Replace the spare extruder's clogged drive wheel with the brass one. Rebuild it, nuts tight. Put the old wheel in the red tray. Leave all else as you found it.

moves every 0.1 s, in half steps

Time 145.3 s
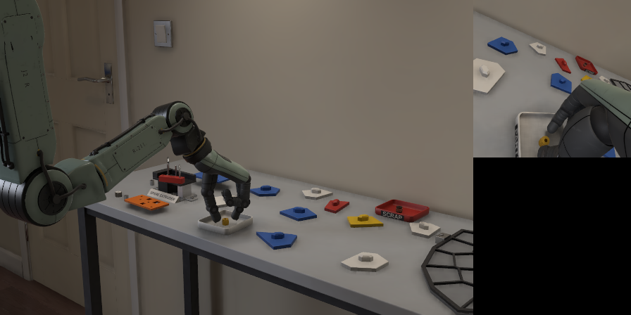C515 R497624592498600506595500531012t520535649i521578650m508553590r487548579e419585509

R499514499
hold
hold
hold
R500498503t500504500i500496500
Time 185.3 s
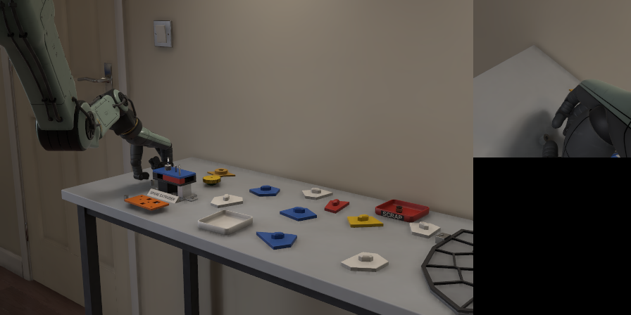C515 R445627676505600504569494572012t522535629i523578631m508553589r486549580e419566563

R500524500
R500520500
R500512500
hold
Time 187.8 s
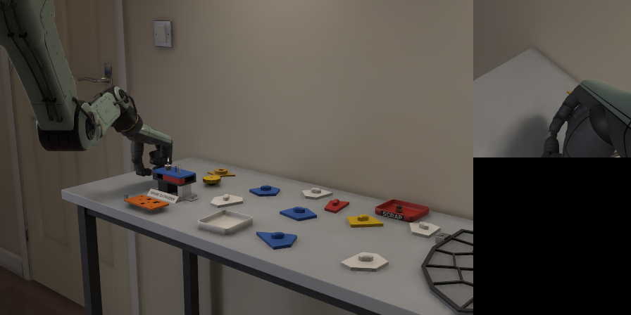C515 R446621677505600505569493572000t522541628i525567631m508553578r486550570e419566563

R508406491500498500500
R513402488
R523416477r500501499
R532436470
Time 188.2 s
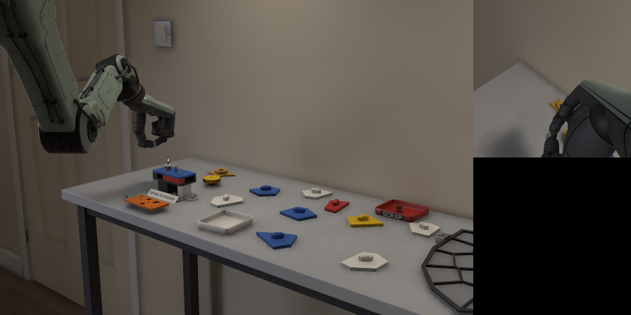C515 R449602673505600505568493573001t522541628i525567631m508554576r486551568e421567562

R545468459
R550496453
R539522462
R523536477
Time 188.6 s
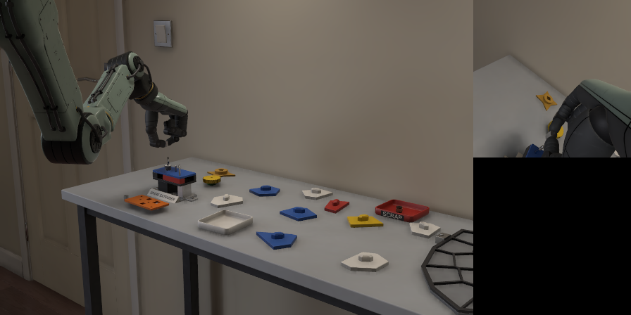C515 R458602664505600505568493573001t522541628i525567631m508554576r486551568e424571555

R509536490
R503528497
R501516499
hold
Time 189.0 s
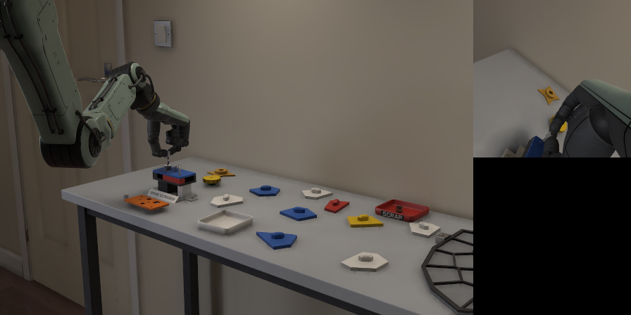C515 R459607663505600505568493573001t522541628i525567631m508554576r486551568e424572553

hold
hold
R500504503
R501506501
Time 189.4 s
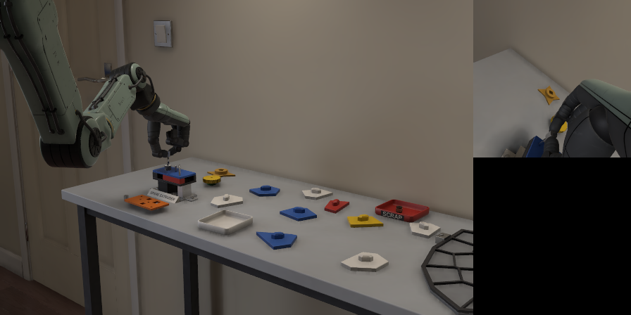C515 R459608663505600505568493573001t522541628i525567631m508554576r486551568e424572553

R501506501
R500508500
hold
hold
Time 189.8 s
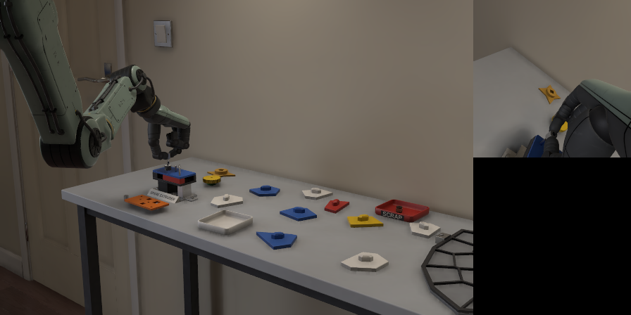C515 R459609663505600505568493573001t522541628i525567631m508554576r486551568e424572553

hold
R500508500
R500516500
R501520499
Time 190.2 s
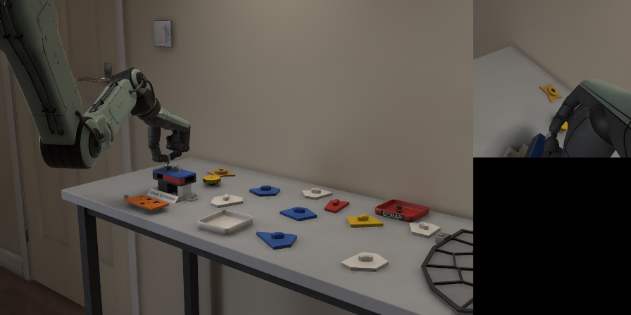C515 R459611664505600505568493573001t522541628i525567631m508554576r486551568e424572553

R501520499
R500518500
R500514500
R500508500
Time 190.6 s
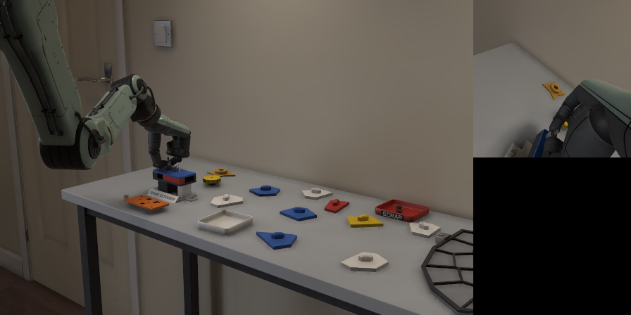C515 R459615663505600505568493573001t522541628i525567631m508554576r486551568e424573552

hold
hold
Rt501503499i501497499
Rt500501500i500499500
Rt500499500i500501500
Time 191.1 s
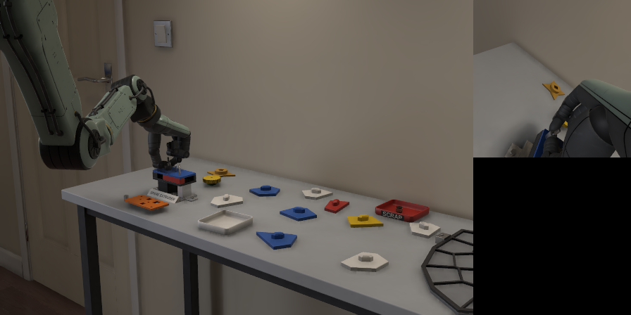C515 R459615663505600505568493573002t522540629i525567631m508554576r486551568e424573552

hold
Rt500499500
R500498500t500499500i500501500
R500488500t500497500i500503500
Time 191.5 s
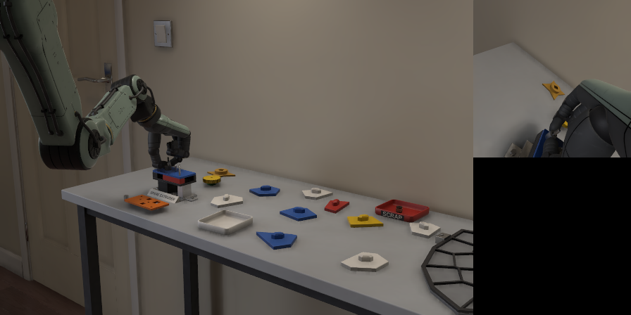C515 R459615663505600505568493573004t523539629i525569631m508554576r486551568e424573552

R500474500t500492501i499510499m500499504r500499503
R500460500t500491500m500499508r500498507
R500450500t500495500i499506500m500498509r500497508
R496448496t500501499m500500507r500498508
